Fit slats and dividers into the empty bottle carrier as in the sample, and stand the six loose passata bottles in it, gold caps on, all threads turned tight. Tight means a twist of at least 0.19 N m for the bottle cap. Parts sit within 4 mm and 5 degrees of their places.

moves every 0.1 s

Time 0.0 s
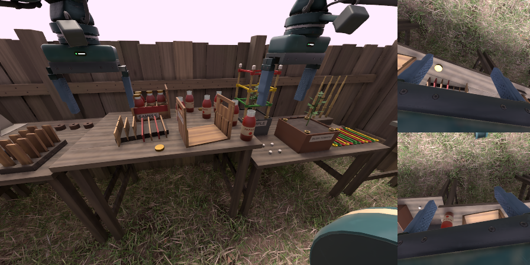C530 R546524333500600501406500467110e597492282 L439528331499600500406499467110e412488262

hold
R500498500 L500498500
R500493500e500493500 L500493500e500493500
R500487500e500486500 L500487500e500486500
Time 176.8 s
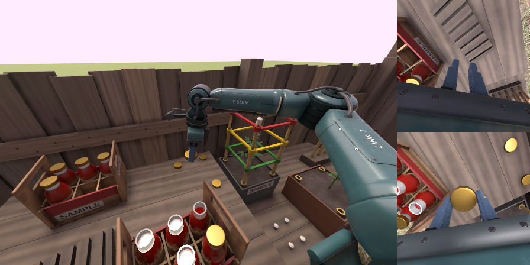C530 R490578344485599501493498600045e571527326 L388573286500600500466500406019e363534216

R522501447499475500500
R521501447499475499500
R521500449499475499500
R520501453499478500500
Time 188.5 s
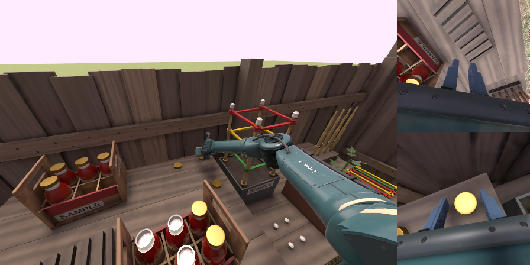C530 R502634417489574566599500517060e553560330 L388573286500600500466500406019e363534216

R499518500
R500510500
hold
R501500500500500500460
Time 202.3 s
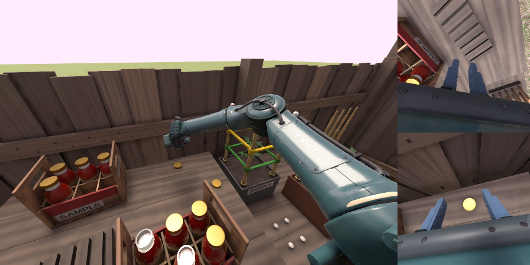C530 R465604397479575562595500531068e538534330 L388573285500600500466500406019e362534216

R497550505502497501500
R498541501
R499528500e497522499
R500515499e499514500
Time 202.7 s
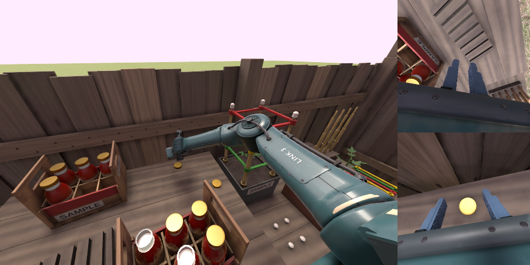C530 R464621399477574563594500534068e534546330 L388573285500600500466500406019e363534216

Re502507500
hold
hold
R499511500500500500496
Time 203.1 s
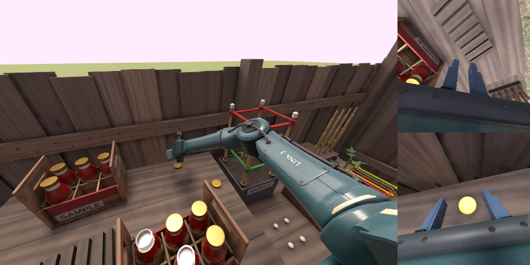C530 R464623399477574563594500533068e535548330 L388574286500600500466500406019e362534216

R499521500500500500494
R499527500
R500527500
R500524500
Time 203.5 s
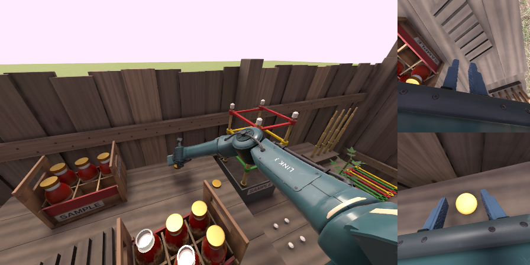C530 R464633399477574563594500533062e532556329 L389574285500600500466500406019e363534216

R500518500
R500510500
hold
hold
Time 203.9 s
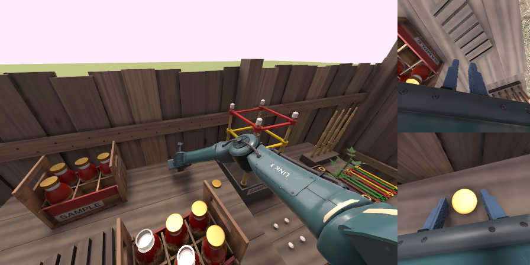C530 R464638399477574563594500533062e530560328 L388574286500600500466500406019e363534216

R500499500500500500460
R500499500500500500460
R500500500500500500460
R500500500500500500460
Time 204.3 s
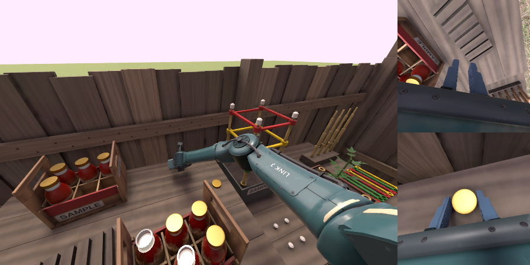C530 R464638399477574563594500533045e531559328 L388574286500600500466500406019e363534216

R500500500500500500490
R500500500500500500490
R500500500500500500490
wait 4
R500492494500497500500
R500484487500493500500e515480507
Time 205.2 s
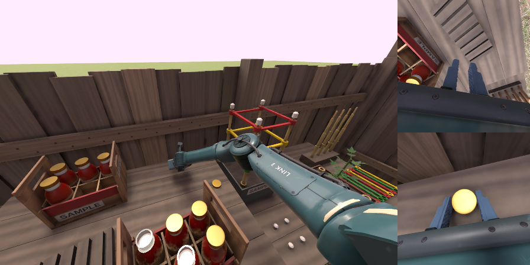C530 R464637398476574563594500535044e532558329 L389574285500600500466500406019e363534216

R501478474500486500500
R501476461500479500500
R501474454500475500500
R501474452499474500500e540478502
